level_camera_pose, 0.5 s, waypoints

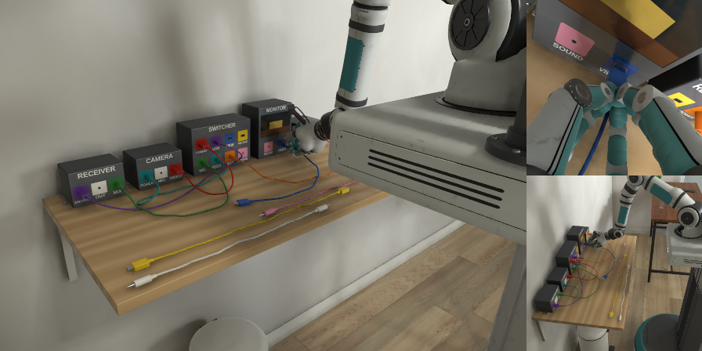R 93 370 1168, -49 49 72, 87 27 41, 5, tips 0 -9 146, 3 0 144, 7 9 148, -3 11 144, -9 -3 144. Base. Camera 1336, 0 38 93, 100 -1 0
R523593542451549572587527541005t500500500i500500500m500500500r500500500l500500500 B500500500

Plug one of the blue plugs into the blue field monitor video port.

R523592543451549572587527541032t500528478i469509468m475466462r516471472l531510471
